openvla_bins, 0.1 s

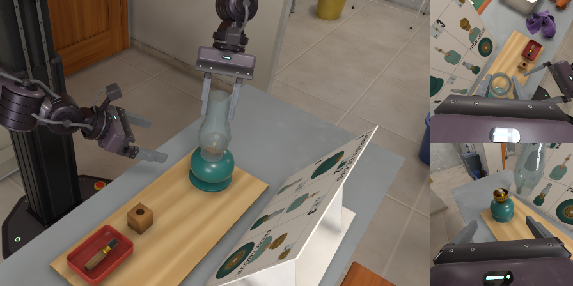R -138 -7 936, 75 23 62, 37 63 -68, 110. L 6 -63 841, -17 97 18, -98 -18 4, 44. Base. Camera 784, 11 -75 -65

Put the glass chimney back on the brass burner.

128 128 128 128 128 128 255 130 117 141 128 128 128 81 128 128 128
